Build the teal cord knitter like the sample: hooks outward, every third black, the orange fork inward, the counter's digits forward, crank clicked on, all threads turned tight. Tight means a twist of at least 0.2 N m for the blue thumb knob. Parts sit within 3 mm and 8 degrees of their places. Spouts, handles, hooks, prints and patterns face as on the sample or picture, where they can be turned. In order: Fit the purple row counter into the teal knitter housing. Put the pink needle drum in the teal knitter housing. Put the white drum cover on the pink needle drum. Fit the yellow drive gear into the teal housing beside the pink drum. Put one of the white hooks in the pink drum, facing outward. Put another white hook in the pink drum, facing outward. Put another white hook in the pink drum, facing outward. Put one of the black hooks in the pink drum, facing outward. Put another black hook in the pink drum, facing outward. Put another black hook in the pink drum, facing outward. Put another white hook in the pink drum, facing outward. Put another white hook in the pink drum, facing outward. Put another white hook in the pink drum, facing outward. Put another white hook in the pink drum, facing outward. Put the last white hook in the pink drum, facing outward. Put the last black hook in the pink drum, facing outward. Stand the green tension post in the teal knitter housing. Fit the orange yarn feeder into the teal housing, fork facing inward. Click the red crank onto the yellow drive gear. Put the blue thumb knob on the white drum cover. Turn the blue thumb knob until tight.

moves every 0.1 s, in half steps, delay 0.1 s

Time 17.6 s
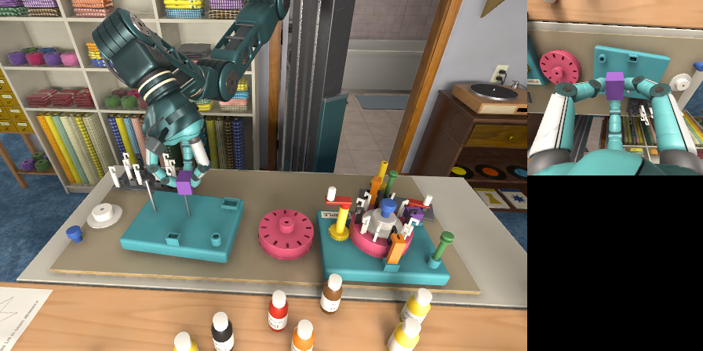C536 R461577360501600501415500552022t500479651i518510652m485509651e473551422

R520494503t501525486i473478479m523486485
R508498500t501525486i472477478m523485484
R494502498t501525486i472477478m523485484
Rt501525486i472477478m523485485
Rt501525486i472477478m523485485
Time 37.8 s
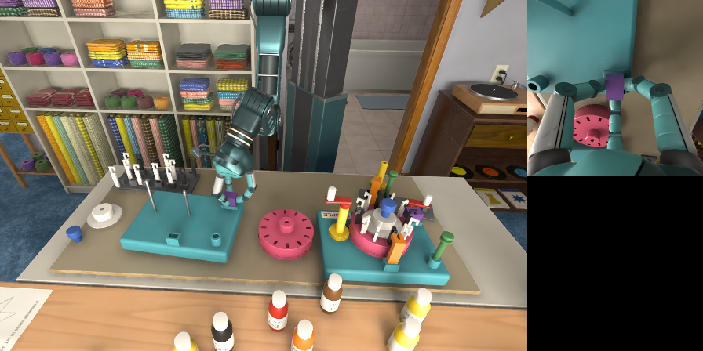C536 R479618391492600500564506576021t500479651i517510651m486508650e502596460

R500498502
R500496502
Rt500527484i466480474m530482476
Rt500528484i465480473m531482475
Rt500530483i464479471m533481473
hold
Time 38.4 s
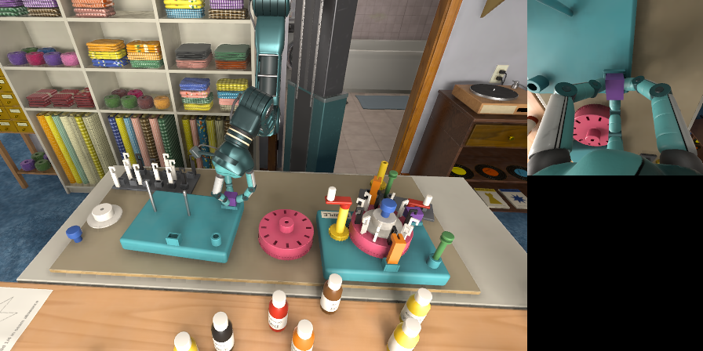C536 R479617391492600501564504576021t500479651i517510651m486508650e502596460

hold
R500506500
R500512500
R500512502
hold
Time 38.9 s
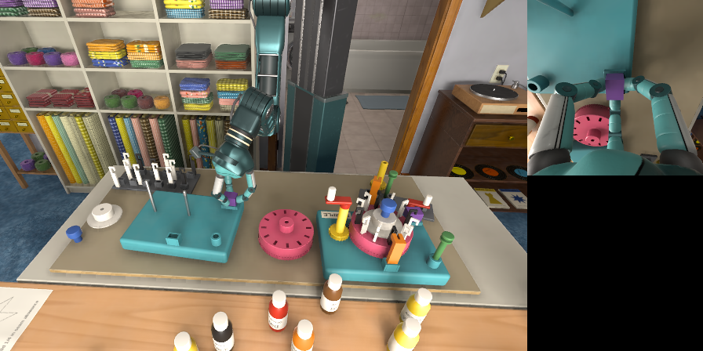C536 R479617391492600500564505576021t500479651i517510651m486508650e502596460

R500508502
R500504502t500523488i471483480m526485481
R500502502t500508497i489494495m510494495
Rt500499500i500500501m500500501
Rt500499500i501500500m499500500
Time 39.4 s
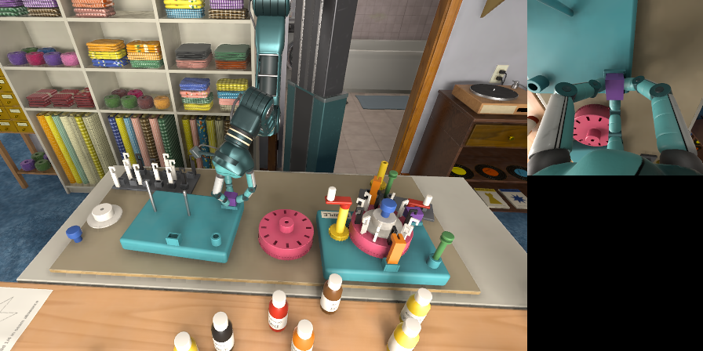C536 R479617391492600501564505576023t500478652i518510652m485508650e502596460

Rt500499500i501501500m499501500
Rt500499499i501501499m499501499
Rt500498499i502501499m498501499
Rt500498499i502501499m498501499
Rt500498500m498501500
Ri501500500
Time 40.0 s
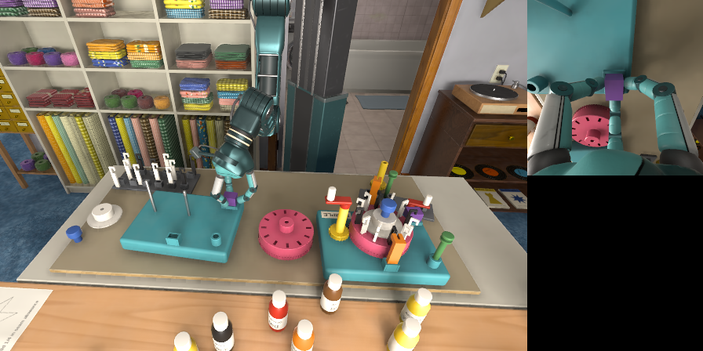C536 R479618391492600501564504576029t500474651i521512651m483510650e502596460

Rt500500501i501501501m498501501
Ri502501501m496502502
Rt500500501i502501501m495503502
Rt500499501
hold
R500498500i501501500
